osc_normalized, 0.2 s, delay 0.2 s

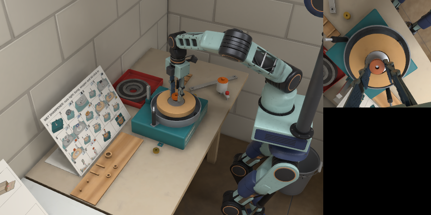R 465 13 962, 0 0 -100, -86 51 0, 40. Base. Camera 90 1328 2032, 25 -72 -64, -95 -33 1

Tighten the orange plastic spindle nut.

[0.002, -0.006, -0.001, 0.004, 0.009, -0.696, 0.55, 0.000, 0.000, 0.000]
